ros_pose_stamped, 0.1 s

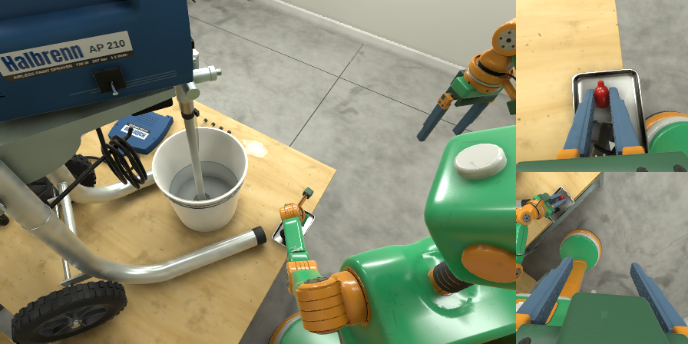R 336 -182 526, 0 0 -100, 0 -100 0, 80. L 438 24 22, 35 -36 -86, -71 -70 1, 19. Camera -13 345 1023, 54 -19 -82, -24 -97 6
right_pose: {position: {x: 0.3360, y: -0.1825, z: 0.5264}, orientation: {x: -1.000, y: 0.000, z: 0.001, w: 0.000}}
right_gripper: {position: 0.0800}
left_pose: {position: {x: 0.4375, y: 0.0241, z: 0.0224}, orientation: {x: 0.891, y: -0.372, z: 0.239, w: 0.104}}
left_gripper: {position: 0.0190}

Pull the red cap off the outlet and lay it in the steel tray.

right_pose: {position: {x: 0.3366, y: -0.1825, z: 0.5262}, orientation: {x: -1.000, y: 0.000, z: 0.000, w: 0.000}}
left_pose: {position: {x: 0.4374, y: 0.0244, z: 0.0225}, orientation: {x: 0.891, y: -0.372, z: 0.237, w: 0.104}}
left_gripper: {position: 0.0333}
